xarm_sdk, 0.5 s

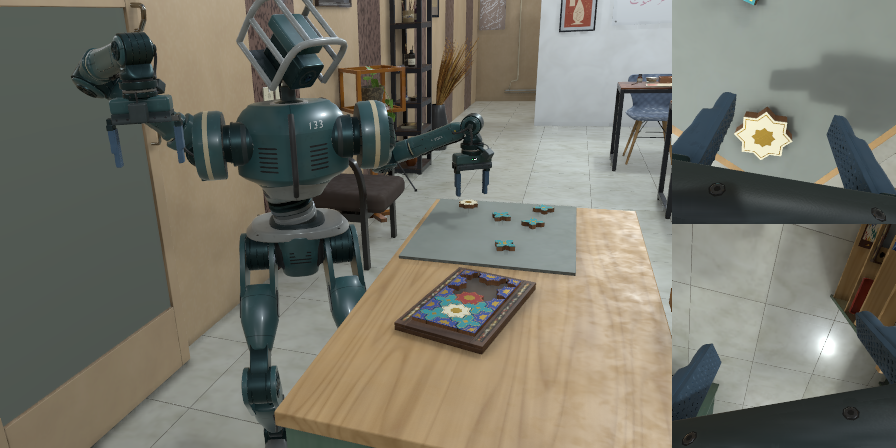R 412 -290 1154, 0 0 -100, 0 100 0, 110. L -111 549 876, 0 1 -100, 3 -100 -1, 75. Base. Camera 1574 -29 1384, -94 8 -32, 10 99 -5
right.set_servo_cartesian([412.4, -290.5, 1153.7, 180.0, 0.0, -180.0])
right.set_gripper_position(850)
left.set_servo_cartesian([-110.7, 549.1, 875.9, -179.3, -0.3, 1.9])
left.set_gripper_position(578)
base.move(0.0, 0.0, 0.0)

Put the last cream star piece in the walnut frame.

right.set_servo_cartesian([412.6, -290.6, 1153.7, 180.0, 0.0, -180.0])
left.set_servo_cartesian([-163.6, 559.9, 861.4, -179.2, 0.2, 6.1])
base.move(0.1, -0.1, 0.0)
